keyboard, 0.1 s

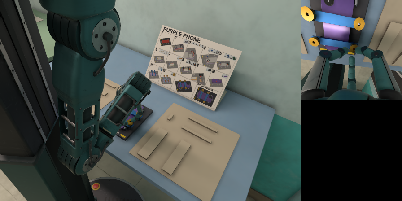R -56 646 574, 0 100 0, 58 0 -81, 21, tips 0 -19 152, 16 9 153, -16 9 153. Base. Camera 719, 4 68 73, 100 -6 0

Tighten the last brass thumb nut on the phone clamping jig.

> a4 s1 x10 thumb 0 1 0 index -1 -1 0 middle 1 -1 0
